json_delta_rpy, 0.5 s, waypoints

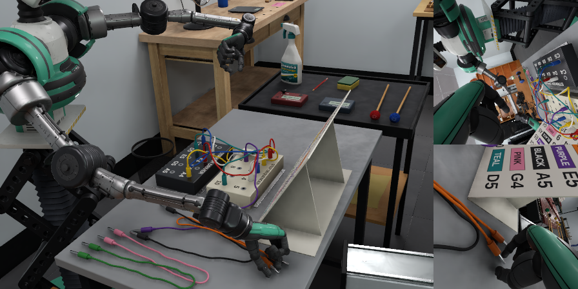R 633 -451 817, 26 -29 -92, 75 67 0, 8, tips 15 30 125, 16 62 125, 6 43 74, -10 40 66, -21 39 59. L 563 202 1074, 26 -86 -43, 95 30 -1, 8, tips 15 -30 124, 15 -63 125, 6 -43 74, -10 -40 66, -22 -39 59. Base. Camera 580 -1249 1550, -6 89 -46, 100 3 -7

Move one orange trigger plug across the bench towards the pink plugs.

{"right": {"position": {"x": -9.3, "y": 20.7, "z": -2.2}, "rotation": {"roll": 6.4, "pitch": 5.8, "yaw": 0.4}, "thumb": {"thumb_x": -0.1, "thumb_y": 0.1, "thumb_z": 0.0}, "index": {"index_x": -0.2, "index_y": -0.3, "index_z": 0.0}, "middle": {"middle_x": -0.1, "middle_y": -0.1, "middle_z": 0.0}, "little": {"little_x": 0.2, "little_y": -0.6, "little_z": 0.4}}, "left": {"position": {"x": -0.1, "y": 0.1, "z": 0.0}, "thumb": {"thumb_x": -0.3, "thumb_y": 0.5, "thumb_z": 0.5}, "index": {"index_x": 0.0, "index_y": 0.2, "index_z": 0.5}, "middle": {"middle_x": -0.1, "middle_y": -0.1, "middle_z": -0.1}, "ring": {"ring_x": -0.1, "ring_y": 0.1, "ring_z": -0.6}, "little": {"little_x": 0.5, "little_y": -0.8, "little_z": -0.6}}, "base": {"forward": 0.1, "left": 0.0, "turn_left": 0.0}}
